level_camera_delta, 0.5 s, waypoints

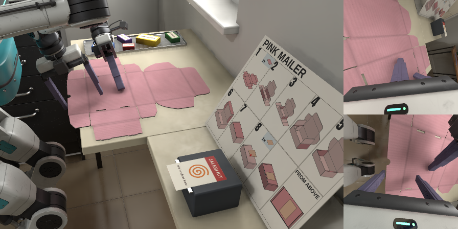R -280 588 895, 30 95 8, 92 -31 25, 110. L -167 589 969, 36 68 -64, 4 -69 -72, 0. Base. Camera 607, 1 59 81, 100 -1 0

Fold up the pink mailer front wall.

R506486501500500502461 L496519499502500503501 B500500500
